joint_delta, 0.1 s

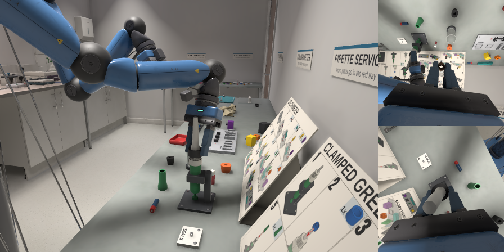R joints -15 42 50 -16 -109 -43, 599 -137 159, -22 -32 -92, -82 58 -1, 37. L joints -11 10 129 11 -108 -14, 511 90 314, 45 -28 -85, 52 86 0, 16. Torso joints 776. Base. Camera 532 -776 414, 7 96 -28, 100 -7 0

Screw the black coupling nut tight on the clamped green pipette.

R539554400594499769490 L500499503500499500484 B500500500
